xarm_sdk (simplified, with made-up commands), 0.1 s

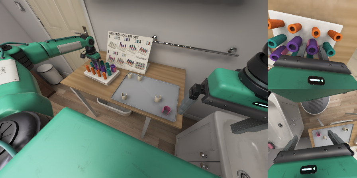R 269 -104 347, 0 1 -100, 0 100 1, 110. L 598 567 88, 0 -1 -100, 12 99 -1, 43. Camera 125 31 559, 59 24 -77, 38 -92 0
right.set_servo_cartesian([269.2, -103.7, 347.4, 179.6, 0.2, 179.9])
right.set_gripper_position(850)
left.set_servo_cartesian([598.0, 567.3, 88.0, -179.7, 0.3, 173.1])
left.set_gripper_position(334)

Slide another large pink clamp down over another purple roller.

right.set_servo_cartesian([268.9, -103.8, 347.4, 179.5, 0.2, 180.0])
left.set_servo_cartesian([598.5, 567.3, 77.7, -179.7, 0.5, 173.1])
left.set_gripper_position(296)
